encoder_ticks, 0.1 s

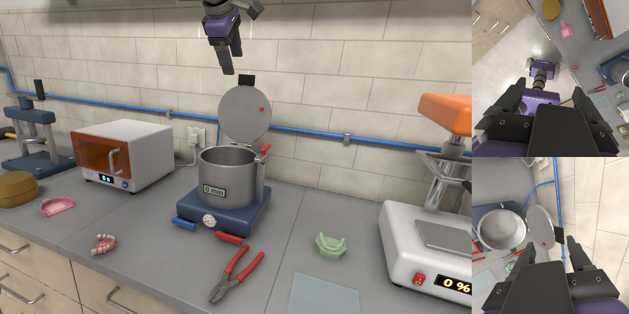R joints -13 33 -86 77 -136 -46 57, 438 -626 428, 43 -43 -79, 59 -53 61, 64. L joints -49 39 -16 53 -6 101 35, 424 -65 509, 0 0 -100, 0 -100 0, 94. Torso joints 371. Camera -205 -372 424, 86 -37 -36, -38 -92 5
1905,2427,1065,2925,506,1520,2691,64,1491,2492,1868,2652,1975,3195,2446,94,371

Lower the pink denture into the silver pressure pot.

1756,2409,994,3055,445,1552,2683,70,1490,2492,1868,2653,1975,3194,2446,94,371
